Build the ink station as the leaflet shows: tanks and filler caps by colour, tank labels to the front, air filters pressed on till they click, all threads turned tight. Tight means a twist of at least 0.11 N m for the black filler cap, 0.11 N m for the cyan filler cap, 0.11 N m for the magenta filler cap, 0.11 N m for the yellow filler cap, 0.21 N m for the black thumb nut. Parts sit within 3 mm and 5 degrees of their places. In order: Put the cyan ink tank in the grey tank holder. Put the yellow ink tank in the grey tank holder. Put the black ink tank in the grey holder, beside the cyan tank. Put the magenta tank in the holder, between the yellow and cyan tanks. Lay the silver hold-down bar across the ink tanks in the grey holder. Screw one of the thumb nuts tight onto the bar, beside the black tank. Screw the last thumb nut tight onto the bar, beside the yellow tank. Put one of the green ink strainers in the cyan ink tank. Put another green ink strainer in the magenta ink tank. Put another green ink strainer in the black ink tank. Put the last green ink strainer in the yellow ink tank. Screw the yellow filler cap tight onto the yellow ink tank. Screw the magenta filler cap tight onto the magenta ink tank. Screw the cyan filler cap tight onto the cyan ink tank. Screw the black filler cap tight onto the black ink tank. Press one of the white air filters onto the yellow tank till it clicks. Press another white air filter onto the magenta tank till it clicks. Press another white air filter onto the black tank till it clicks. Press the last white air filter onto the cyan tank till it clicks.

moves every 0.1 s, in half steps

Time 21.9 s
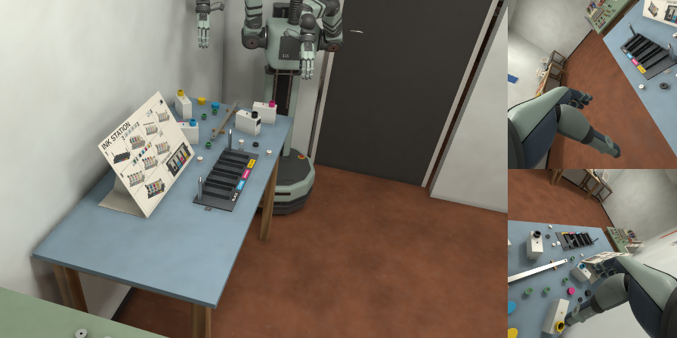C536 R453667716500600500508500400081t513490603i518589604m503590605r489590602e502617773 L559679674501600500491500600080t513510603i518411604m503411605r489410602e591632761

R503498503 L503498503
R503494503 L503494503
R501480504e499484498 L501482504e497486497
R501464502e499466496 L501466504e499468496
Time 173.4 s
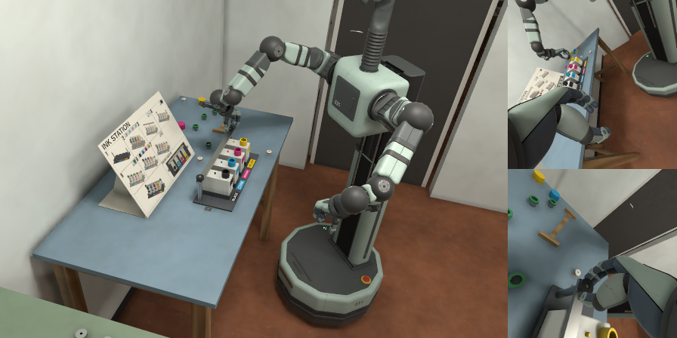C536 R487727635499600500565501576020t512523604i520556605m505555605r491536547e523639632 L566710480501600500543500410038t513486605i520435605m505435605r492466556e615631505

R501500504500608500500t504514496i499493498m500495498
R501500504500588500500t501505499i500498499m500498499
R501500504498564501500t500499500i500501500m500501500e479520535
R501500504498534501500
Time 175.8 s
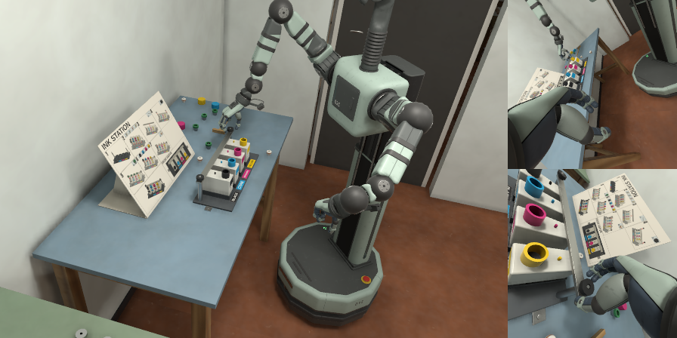C536 R487727636499600500412499453038t512514604i520565605m505564605r491534555e530614663 L566710480501600500543500410038t513486605i520435605m505435605r492466556e615632505

R499500504500410500500
R501500504500398500500
R501500502498392501500
R499500503498390501500
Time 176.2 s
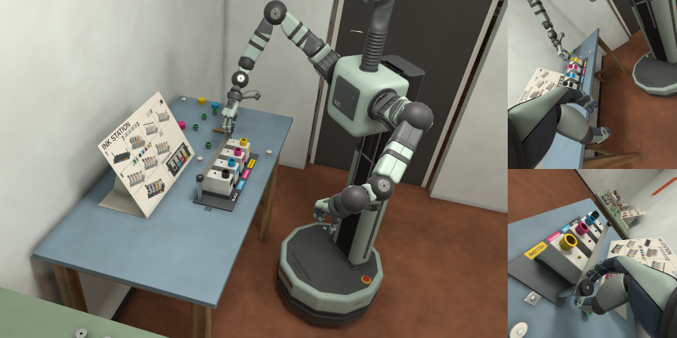C536 R487727636499600500470499405038t512514604i520565605m505564605r491534555e526620677 L566710481501600500543500410038t513486605i520435605m505435605r492466556e615632505

R499498503500390500500
R501498502500390500500
R503500501500392500500
R503500503500392500500
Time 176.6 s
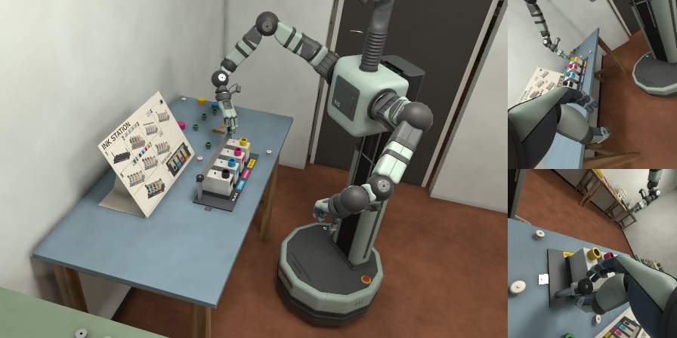C536 R486727636499600500551500414038t512514604i520565605m505564605r491534555e519629672 L566710480501600500543500410038t513486605i520435605m505435605r492466556e615632505

R503500503502390499500t500503500i500497500m500497500
R503500503502390499500t500507500i500493500m500493500
R503500501500408500500t500509500i500491500m500496500
R503498501500430500500t500504500i500496500m500496500
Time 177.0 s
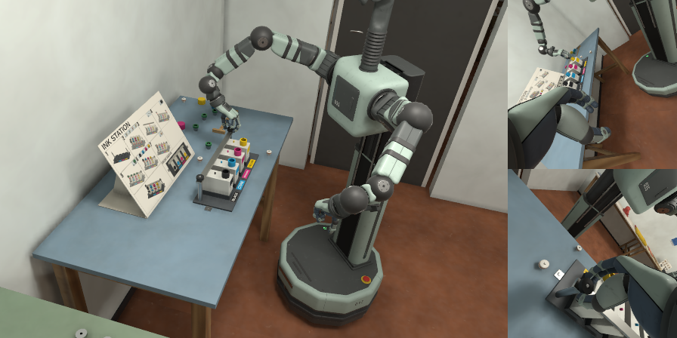C536 R486727636499600500596501473025t513521604i520558605m505559605r491534555e514640660 L565710480501600500543500410038t513486605i520435605m505435605r492466556e615632505

R503498503500456500500t500503500i500496500m500496500
Rt500503500i500501500m500496500
R501500504500498500500t501506499i499496499m500498499
R501500504t502519494i499490497m500493497r500500498
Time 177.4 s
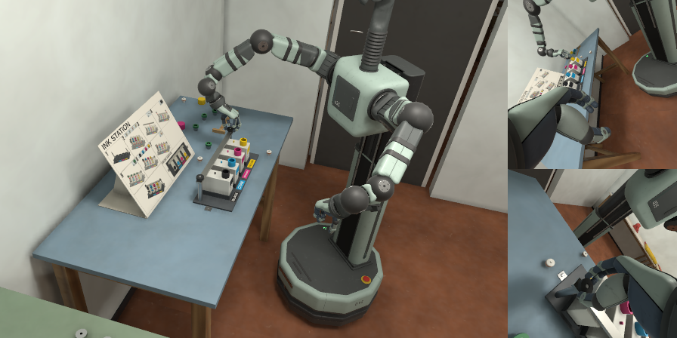C536 R486727636499600500599501486022t513523604i520558605m505557605r491534555e514641656 L566710480501600500543500410038t513486605i520435605m505435605r492466556e615632505

Rt503526490i498485496m500489495
R503500503500514500500t502520493i499488497m500491497r500500497
R503500503500538500500t502521492i498487496m500489496
R503500503500566500500t502521493m500490497r500500498
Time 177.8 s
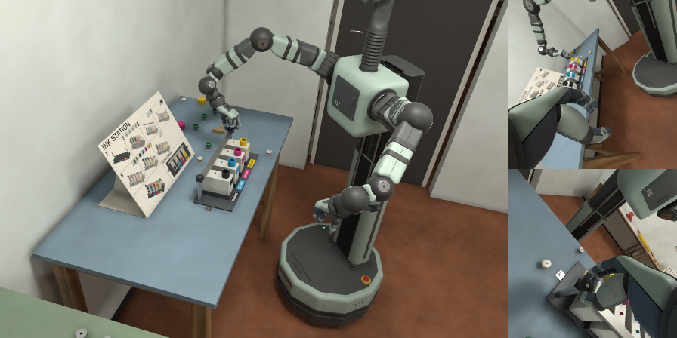C536 R486727636499600500594501467019t512524604i521556605m505556604r491534552e514640659 L566710480501600500543500410038t513486605i520435605m505435605r492466556e615632505

R503500503500592500500t503519494i498489497m500491497r500500498
R503500503500606500500t503518494i498490497m500492497r500500498
R503500501500608500500t504517495i498491498r500500498
R503500501500610500500m499493498r500500498
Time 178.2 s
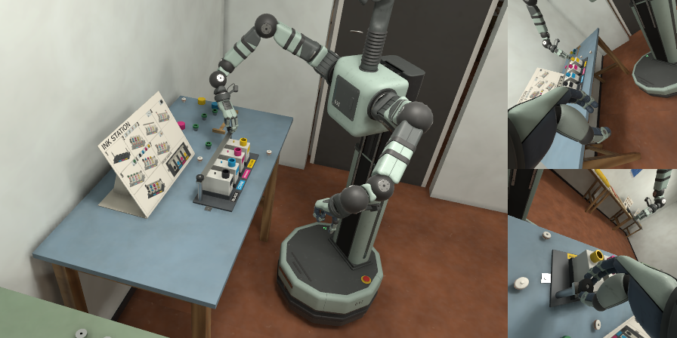C536 R487727636499600500541501409020t511523604i520556605m505556604r491534550e518631670 L566710481501600500543500410038t513486605i520435605m505435605r492466556e615632505

R503500501500608500500r500501498e530456547
R503500501500608500500t505517495r500501498
R503500501500608500500t505516495i499492498m500494498
R501500502500610500500t505515496r500501499
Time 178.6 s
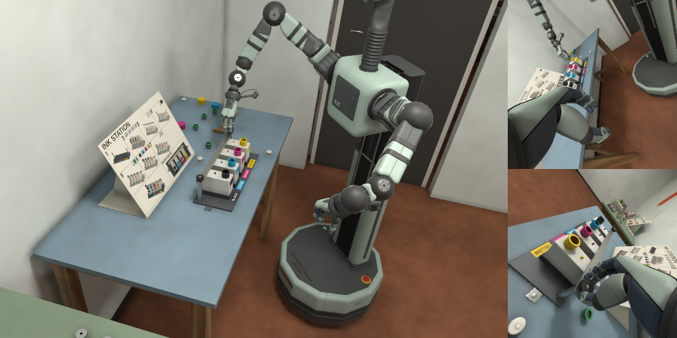C536 R487727636500600500460500408020t512523604i521556605m504556605r491535548e525621678 L566710481501600500543500410038t513486605i520435605m505435605r492466556e615632505

R502500499501610502500t504514496m501495498r500501499
R502500499501602502500t503513496i498493498
R503500501500590500500r500501499e511482432
R502500499500582500500t503512497
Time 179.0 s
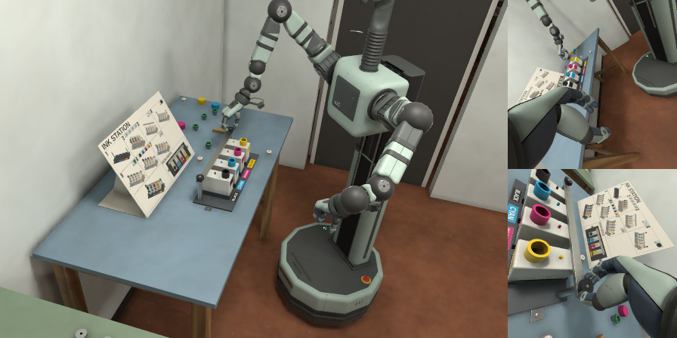C536 R487727636500600499408499460020t512524604i520557605m505557605r491536547e529615668 L566711480501600500543500410038t513486605i520435605m505435605r492466556e615632505

R500500500500580500500t504514496i498491498m500493498
R500502500502580499500t504515495i498490497
R502502499502586499500t503516495
R500500500500596500500i499490497
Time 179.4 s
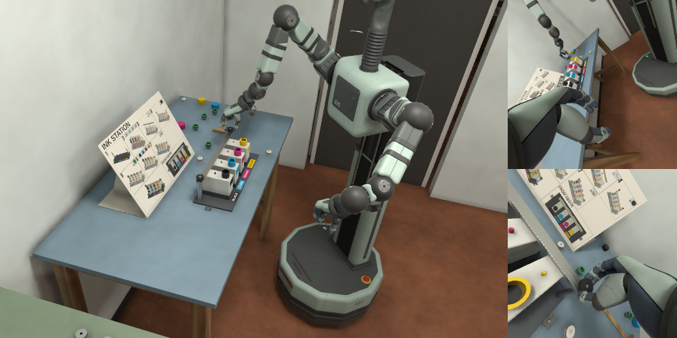C536 R487727636499600499403500522020t513524604i520557605m506556605r491536547e534614645 L566710480501600500543500410038t513486605i520435605m505435605r492466556e615632505

R500502500500606500500
R500502500502610499500
R501500502502612499500
R499500503500612500500
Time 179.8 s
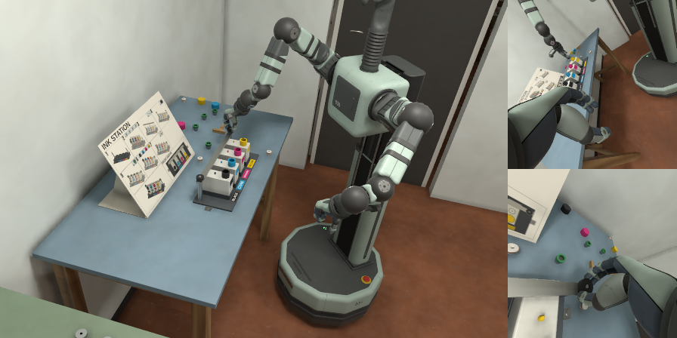C536 R487727635499600500451500587020t512523604i520556605m506556605r491536547e534621632 L566710480501600500543500410038t513486605i520435605m505435605r492466556e615632505

R499502503500612500500t503515496i498492498m499495498
R501500502500612500500
R501500502500610500500t504515496
R501502502497610499500i499493498
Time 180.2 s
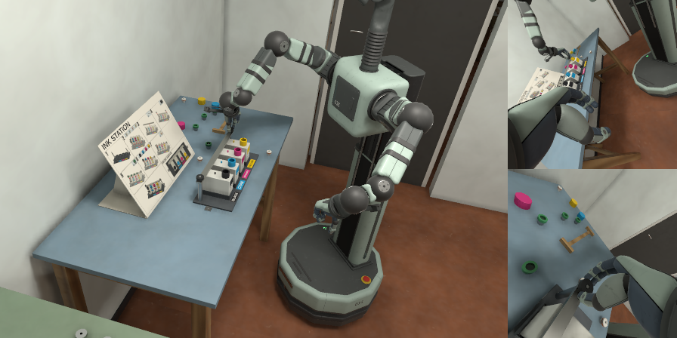C536 R487727636498600501533500595020t512523604i520556605m505555605r491536547e527633631 L566710480501600500543500410038t513486605i520435605m505435605r492466556e615631505

R501500502497610499500
R501500502497610499500t504514496
R501502502497604499500t503510498i499495499m500497499
R501502504497582499500t501502500i500499500m500499500e473532537
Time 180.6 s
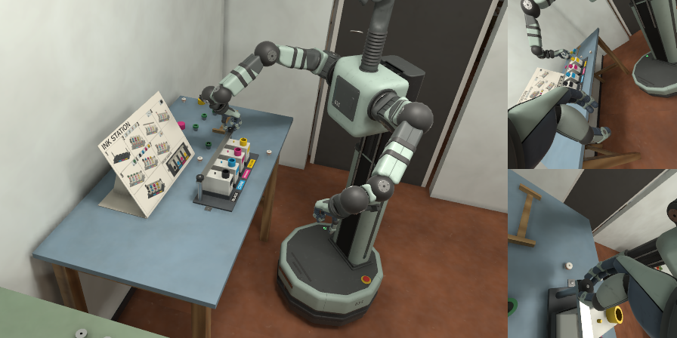C536 R487727636499600501590501543021t512523604i520556605m504556605r491536547e519645636 L566710480501600500543500410038t513486605i520435605m505435605r492466556e615631505

R501500504497556499500t500499500i499500500m500501500
R501500502498528501500i500501500
R501500502498502501500t501499500
R503500501497472499500t501499500i500501500m500501500
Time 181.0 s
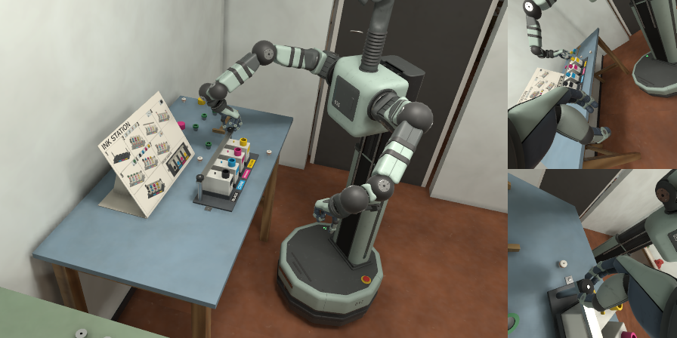C536 R486727636499600500595501530024t511521604i520558606m504558605r491536547e517646641 L566710480501600500543500410038t513486605i520435605m505435605r492466556e615632505

R503500501499446498500t501496500i500504500m500503500
R503500501500418500500t501493500i500507500m500508500r500499503
R503498501498398501500r500498505
R503498501498392501500m501504500r500498506
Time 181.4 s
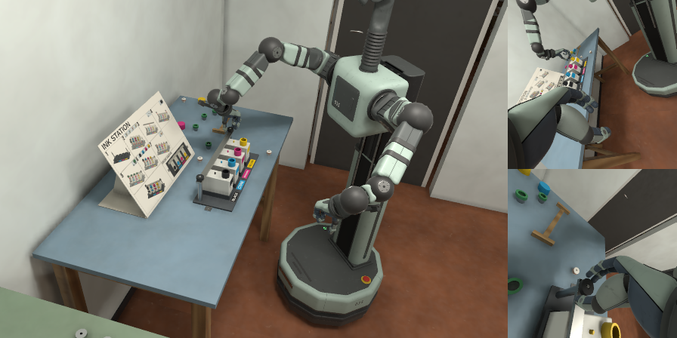C536 R486727635499600499557501582037t513515604i520564606m504565605r491535550e523640633 L566711480501600500543500410038t513486605i520435605m505435605r492466556e615632505

R503498503500392500500r500499505
R501500504501392502500r500499504
R501500502501390502500
R501498502500390500500
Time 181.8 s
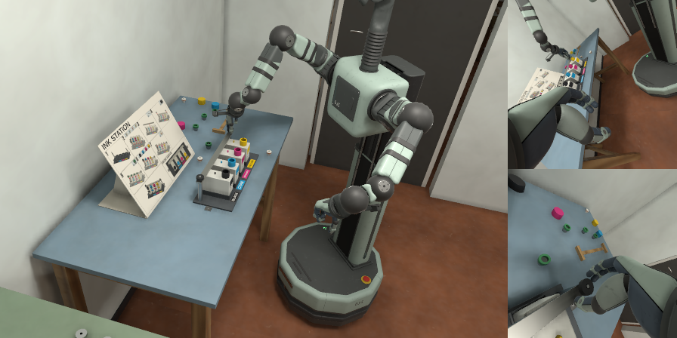C536 R487727635499600500476500597038t513514604i520565606m505565605r491534555e531628630 L566710480501600500543500410038t513486605i520435605m505435605r492466556e615632505

R501498502500392500500
R501500504498392501500
R501500504498392501500
R501498502498392501500
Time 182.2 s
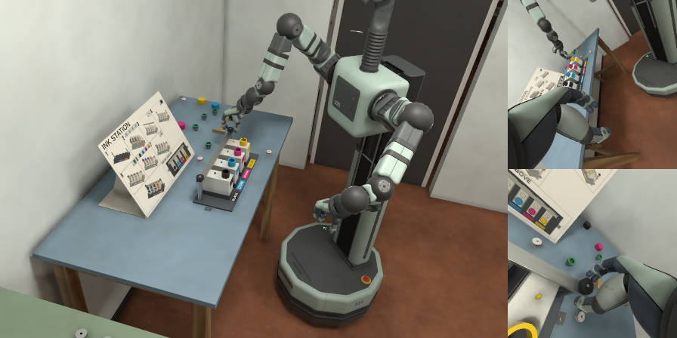C536 R487727635500600500412500547038t513514604i520565606m505565605r491534555e536618634 L566710480501600500543500410038t513486605i520435605m505435605r492466556e615632505

R501498502498396501500
R499500503498404501500
R499500503499414503500
R499498503501418502500
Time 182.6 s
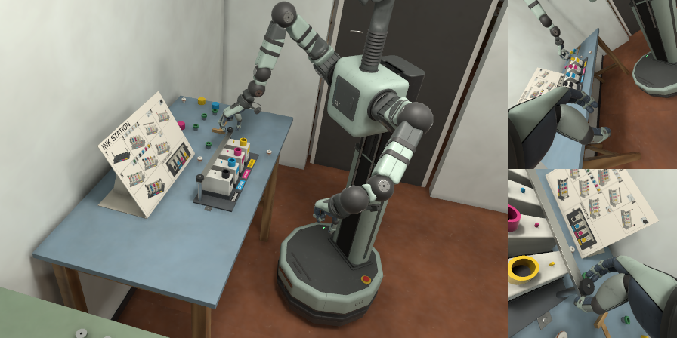C536 R487727635499600500402499479038t513514604i520565606m505565605r491534555e532614652 L566710480501600500543500410038t513486605i520435605m505435605r492466556e615632505

R499498503500418500500
R499498504500418500500
R499500504500408500500
R501500502497396499500
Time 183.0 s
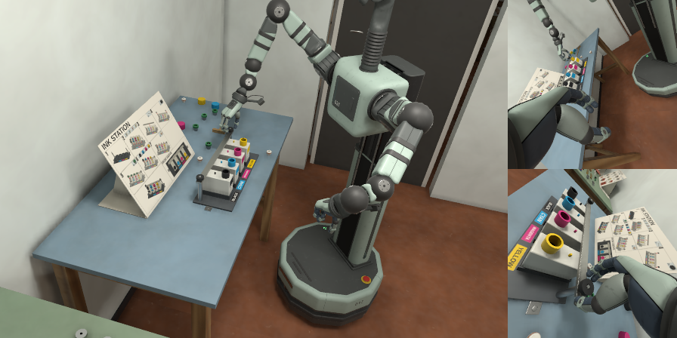C536 R487727636499600501437500423038t513514604i520565606m505565605r491534555e528617673 L566710480501600500543500410038t513486605i520435605m505435605r492466556e615632505

R501500502497390499500
R499500504500390500500
R499500503500388500500
R501500502500390500500
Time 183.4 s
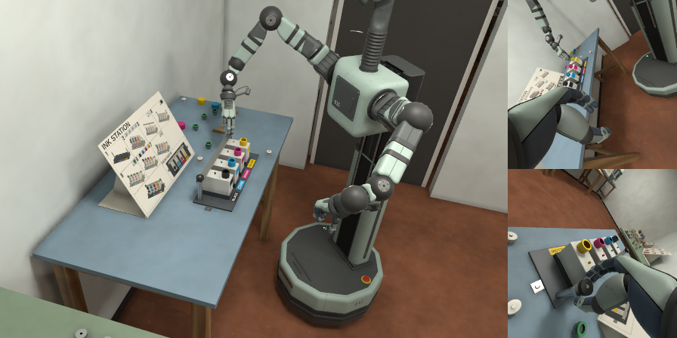C536 R486728636499600500516500401038t513514604i520565606m505565605r491534555e522625675 L566710480501600500543500410038t513486605i520435605m505435605r492466556e615632505

R501498504500392500500
R503498503500390500500t500501500i500498500m500499500
R503500501500390500500t500505500i500495500m500496500
R503500501500394500500t500508500i500494500m500492500
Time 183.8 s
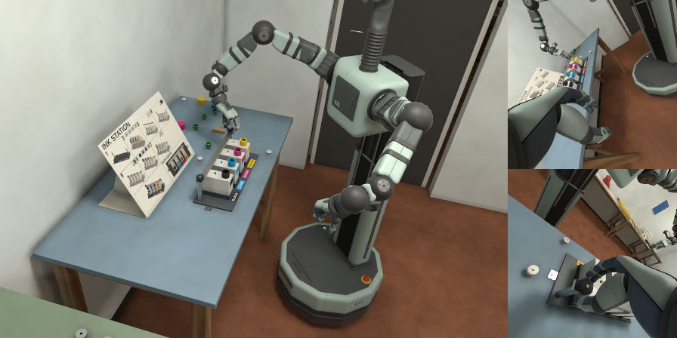C536 R486727636499600499585501447034t513516604i520562606m505563605r491534555e516636665 L566710480501600500543500410038t513486605i520435605m505435605r492466556e615632505

R503500503502412499500t500505500i500494500m500495500
R503500501502434499500t500504500i500494500m500495500
R503498503500462500500t500504500m500496500
R503498503i500499500
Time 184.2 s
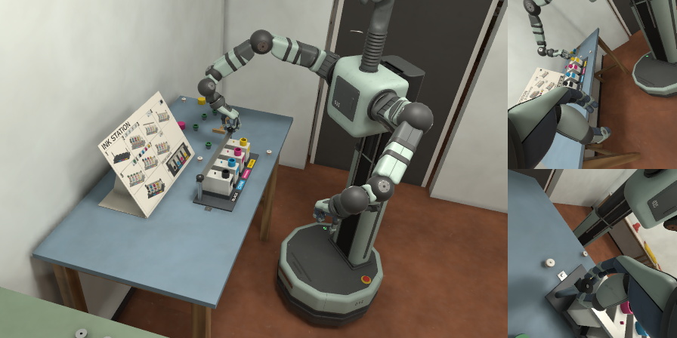C536 R487727636499600500599501486024t513521605i520557606m505557605r491534555e514642656 L566711480501600500543500410038t513486605i520435605m505435605r492466556e615632505

Rt500505499i500496499m500498499
R501500504500500500500t501513496i499492497m500495497r500500498
Rt501515495i499491497m500494497
R503500503500502500500t501513496r500500497
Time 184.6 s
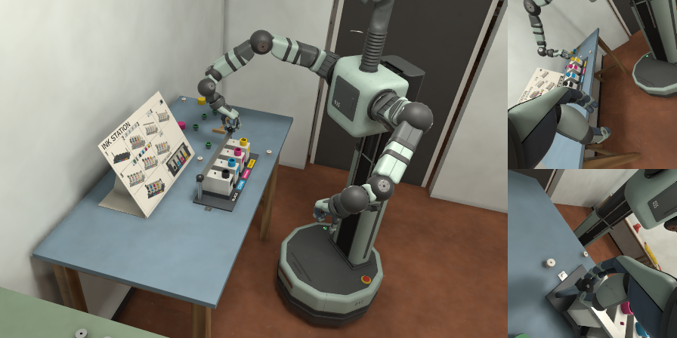C536 R486727636499600500599501486020t513523604i520555605m506556604r491534553e514642656 L566710480501600500543500410038t513486605i520435605m505435605r492466556e615632505

R503498503500520500500t501516496i499490498m499492498
R503498503500542500500t501517495m499491498r500500498
R503500503500570500500t502518494i498490497m499491497r500500498
R503500501500596500500t502516495i498491497m500492497r500500498
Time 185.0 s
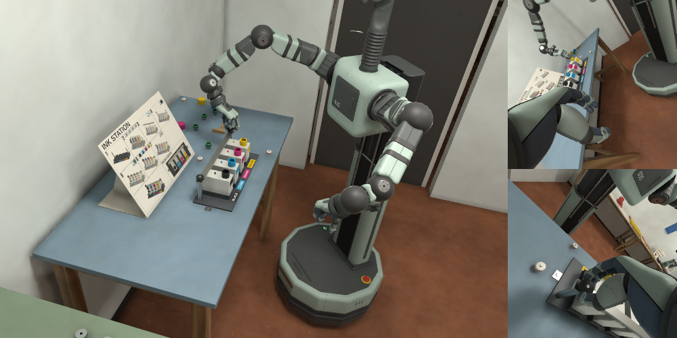C536 R487728636499600500585501447019t512523604i520554605m505555605r491534551e515639662 L566710480501600500543500410038t513486605i520435605m505435605r492466556e615632505

R503500501500608500500t502513497i498493498m500494498r500500498
R501500502500608500500t502512497i499494498r500501498e525450557
R501500502500610500500m500495498r500501498
R501500502501610502500
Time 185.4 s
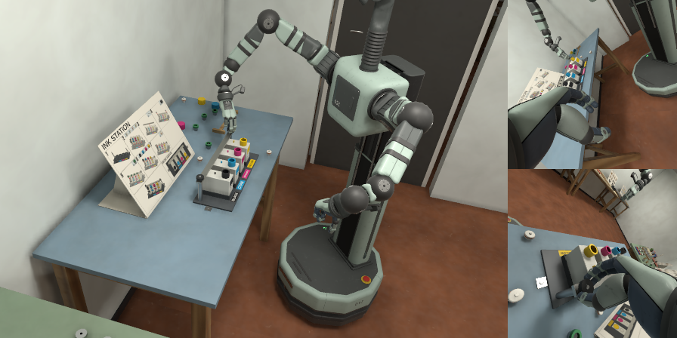C536 R487728636500600500528500404020t512522604i520554605m505555605r491534549e520628674 L566710480501600500543500410038t513486605i520435605m505435605r492466556e615632505

R501500502501608502500t503511497i499495499r500501499
R501500502498608501500r500501499
R501500502500610500500t503512497i499494499
R503500501500610500500
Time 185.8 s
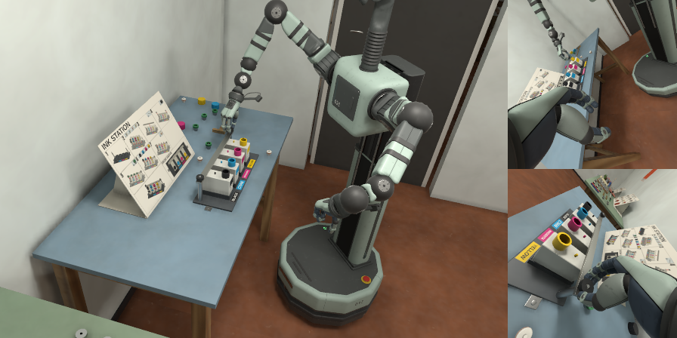C536 R487728636500600500438500421020t512523604i520555606m505556605r491535547e526619677 L566710481501600500543500410038t513486605i520435605m505435605r492466556e615632505

R503500501501600502500t502513497i499492498m500493498r500501499e513476448
R503500501501588502500
R501500502500582500500t502512497m500493498
R501500502500580500500t502511497i498493498
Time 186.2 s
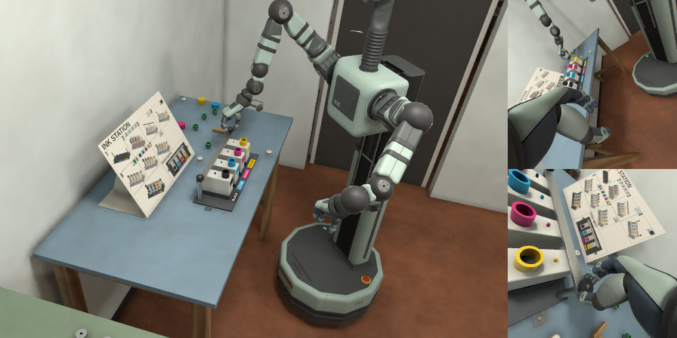C536 R487727636499600499403499477020t513523604i521555606m506556605r491536547e530614662 L566710480501600500543500410038t513486605i520435605m505435605r492466556e615632505

R500500500502580499500t502509498m499494498
R501502502502588499500t502508498i498494498m499495498
R501502502500600500500
R501500502500608500500m500496499
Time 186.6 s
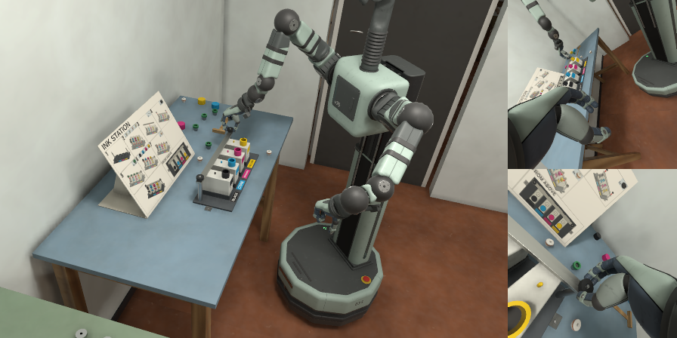C536 R486727635499600500411500545021t513522604i520555605m505556605r491536547e534616639 L566710480501600500543500410038t513486605i520435605m505435605r492466556e615632505

R501500502500610500500t501511497m500495498e493540451
R501500502501610502500t501513496i499493498
R501500504501610502500m500494498
R501500504500610500500t502514496
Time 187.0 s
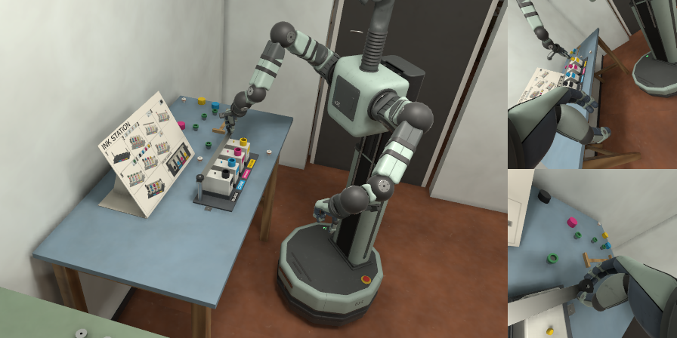C536 R486727635499600500475500597020t513522604i520555605m505556605r491536547e532625632 L566710480501600500543500410038t513486605i520435605m505435605r492466556e615631505

R501500504500610500500t502515496i499492498m500493498
R501500504500610500500
R501500504498610501500t503515496
R501500504498608501500t503514496
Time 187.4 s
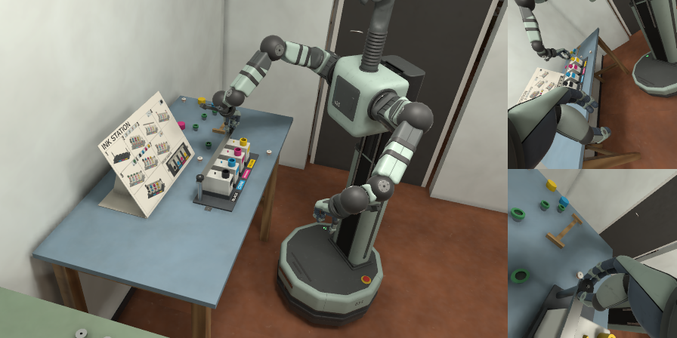C536 R486727636498600500556501583020t512523604i520554605m505556605r491536546e524638632 L566710480501600500543500410038t513486605i520435605m505435605r492466556e615631505

R501500504497608499500t503513497i499493498m500494498
R501500502497598499500t501507499i499496499m500496499
R501500502500576500500t500501500i500499500m500499500e477526536
R503500503500548500500t500499500i499500500m499500500
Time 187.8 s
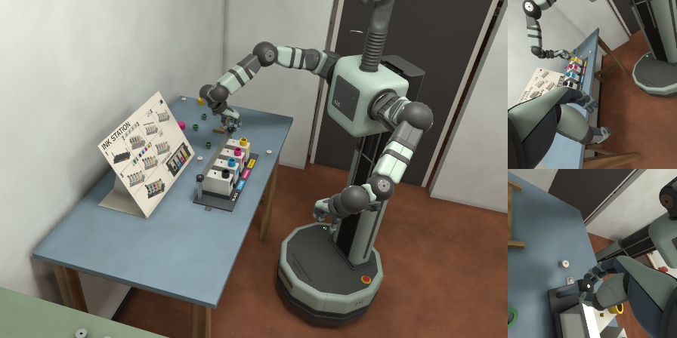C536 R486727636499600501595501530022t512522604i521556606m505557606r491536546e517647639 L566710480501600500543500410038t513486605i520435605m505435605r492466556e615631505

R503500503498520501500i500500499m500501500
R501500502498494501500t500499500i500501500
R503498501500466500500m500501500
R503498501500438500500t500496500i500504500m500504500
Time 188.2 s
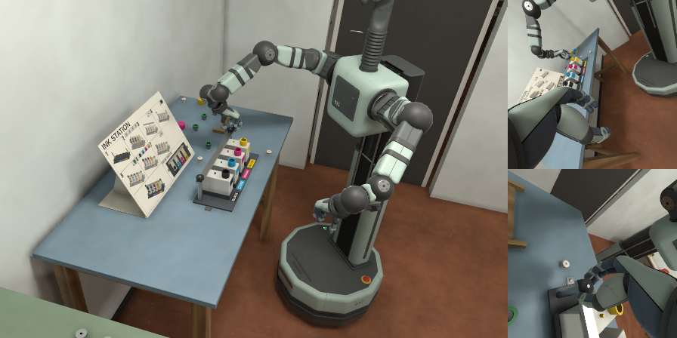C536 R486727636499600500590501543025t512521604i521557606m505558606r491536546e518646639 L566710480501600500543500410038t513486605i520435605m505435605r492466556e615632505

R503500503500410500500t500492500i499509500m500508500r500499504
R503500503500394500500i499507500m500506500r500497505
R503498503500390500500t501496500r500498506
R501498504500390500500r500499505
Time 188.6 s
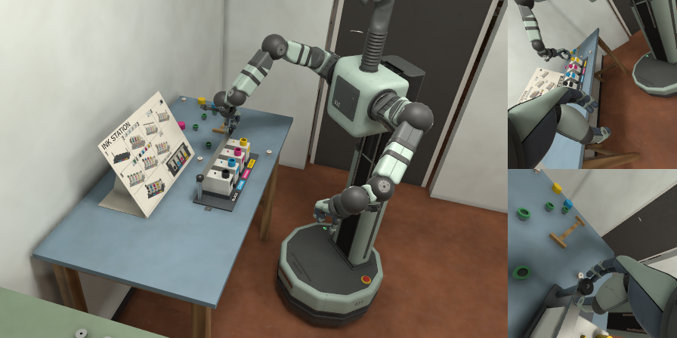C536 R487727635499600500532501595038t512514604i520564606m505565606r491534552e525636631 L566710480501600500543500410038t513486605i520435605m505435605r492466556e615632505

R501498504500388500500r500500504
R501500502498388501500
R501500502498388501500
R501498504501388502500e524456514
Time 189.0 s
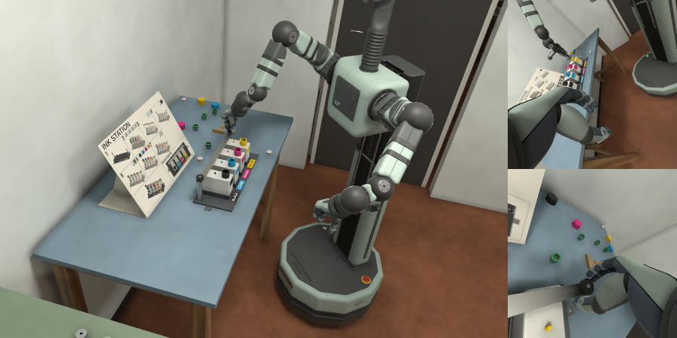C536 R487727635500600500449500586038t513514604i520565606m505565606r491534555e533624631 L566710480501600500543500410038t513486605i520435605m505435605r492466556e615632505

R501498504501390502500
R501500502498392501500
R501500502498396501500
R501498502498400501500
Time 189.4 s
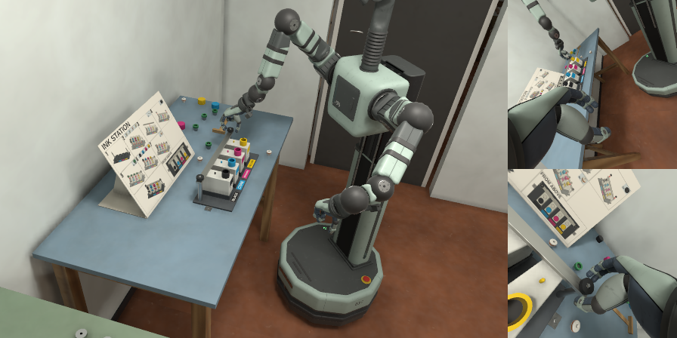C536 R487727635499600500402499521038t513514604i520565606m505565606r491534555e535616639 L566710480501600500543500410038t513486605i520435605m505435605r492466556e615632505

R499498503498410501500
R499500504498416501500
R499500504500418500500
R499498503500418500500
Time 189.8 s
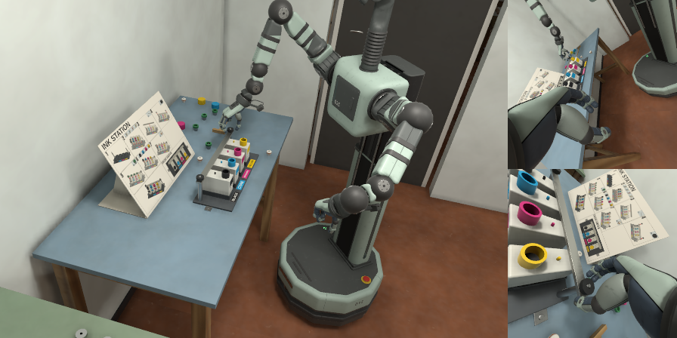C536 R487728636499600500409500458038t513514604i520565606m505565606r491534555e530614662 L566710480501600500543500410038t513486605i520435605m505435605r492466556e615632505

R499498503498416501500
R501500502498406501500
R499500503500396500500
R499500503500388500500
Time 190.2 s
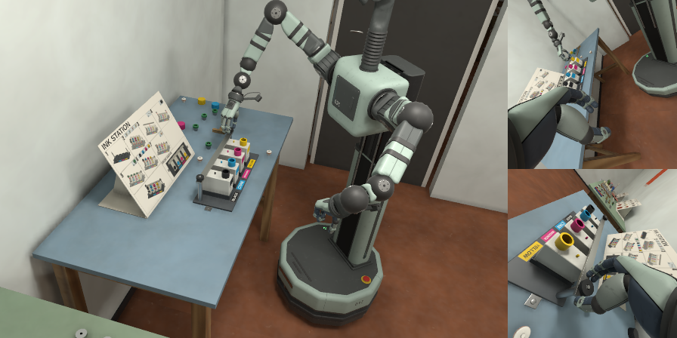C536 R487728636499600500461500408038t513514604i520565606m505565606r491534555e526620678 L566710481501600500543500410038t513486605i520435605m505435605r492466556e615632505

R501500504500386500500
R501500504500388500500
R501498502500388500500
R503498501500388500500
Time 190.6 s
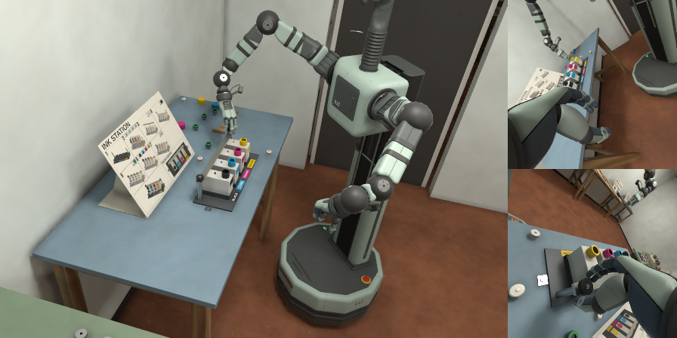C536 R486728636499600500545501410038t513514604i520565606m505565606r491534555e519629673 L566710480501600500543500410038t513486605i520435605m505435605r492466556e615632505

R503500503500388500500t500501500i500498500m500499500
R503500501500388500500t500504500i500495500m500495500
R503500501502388499500t500505500i500494500m500494500
R503500501502406499500t500505500i500494500m500494500
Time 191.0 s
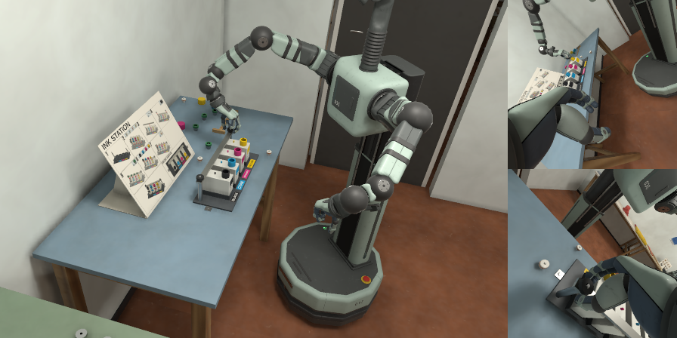C536 R486728636499600500597501475030t513517604i520560606m505560606r491534555e514639660 L565710480501600500543500410038t513486605i520435605m505435605r492466556e615632505

R503500503500430500500t500504500i500494500m500494500
R503498503500460500500t500504500
R503498503502486499500t500504500i500498500
Rt499500500i500497499m500498499
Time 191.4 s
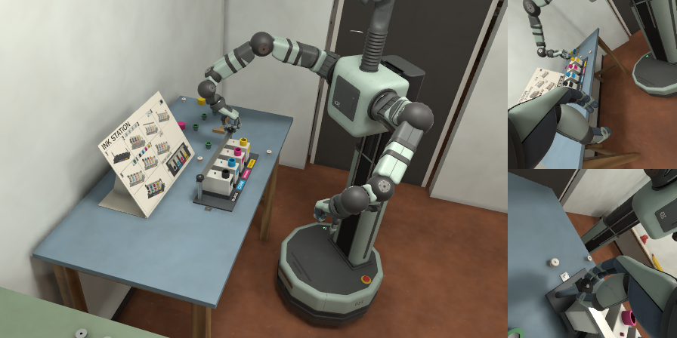C536 R487728636499600500600501500023t513521605i520557606m505556606r491534555e514643653 L566710480501600500543500410038t513486605i520435605m505435605r492466556e615632505

Rt500506498i500494498m500496498
Rt501513496i499490497m500493497r500500497
R501500504498516501500t502517495i499489497m500491496
R501500504498540501500t502518494i498488496m500490496
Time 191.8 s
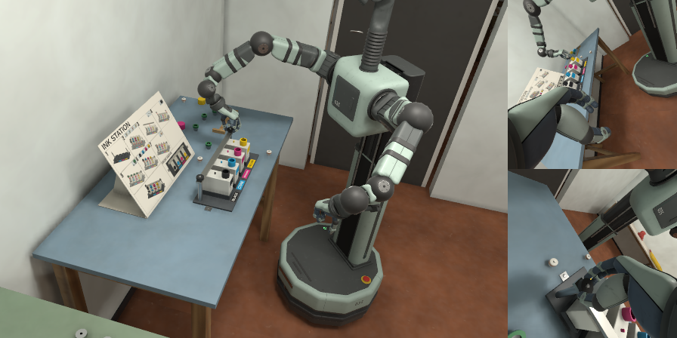C536 R487728636499600500600501491020t512523604i520555605m505554605r491534553e514642654 L566711480501600500543500410038t513486605i520435605m505435605r492466556e615632505

R502500506500568500500t502517495r500500498
R501498504500594500500i498489497m500491497r500500498
R501498504500606500500t504516495m500492497r500500498
R501500504500610500500t504515496i499491497r500500498
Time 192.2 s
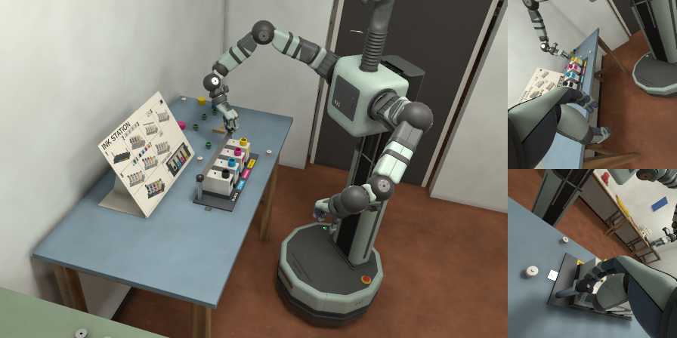C536 R487728636499600500570501428019t511523604i520555605m505554605r491534550e515636665 L566710480501600500543500410038t513486605i520435605m505435605r492466556e615632505

R503500503500608500500t504513497i499492498m499493498r500501498
R503498503500608500500t504511497m499494498r500501498e530454553
R503500503500610500500t504510497i499494498m500495498r500501498
R503500503500610500500t504508498m500496498
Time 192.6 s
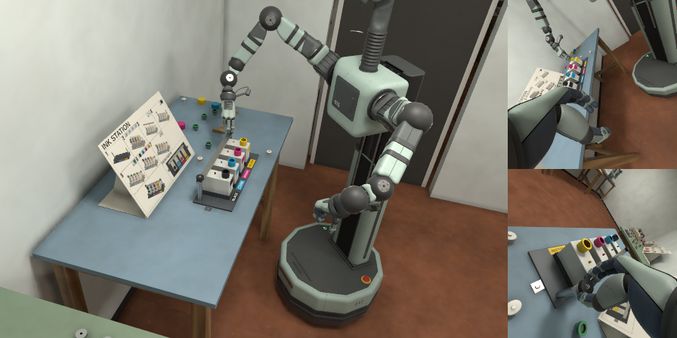C536 R486728636499600500494500400020t512522604i520555605m505554605r491535548e522625676 L566710480501600500543500410038t513486605i520435605m505435605r492466556e615632505

R503500503500608500500r500501499
R505500502500608500500t504511497m500495498r500501499
R505498502500604500500t504515496i499491498m500493498
R505500502500596500500t504517495i498490497m500492497e512476447
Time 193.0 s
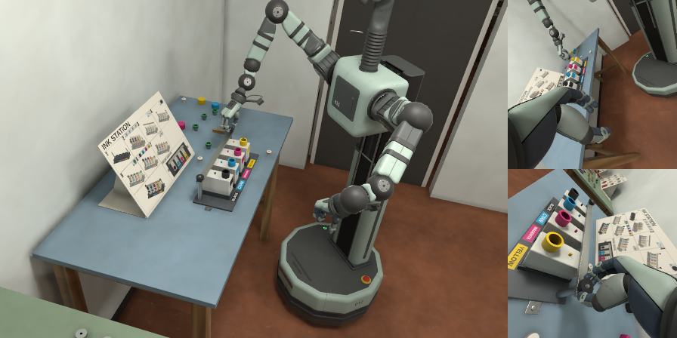C536 R486728636500600500425500434020t512523604i520555605m505554605r491536547e527618675 L565710480501600500543500410038t513486605i520435605m505435605r492466556e615632505

R504500501501590502500t504517495i498489497e509480426
R504498501501586502500t504516496
R504500501500582500500t503515496i499490497
R504500501502584499500t503514496m500493497
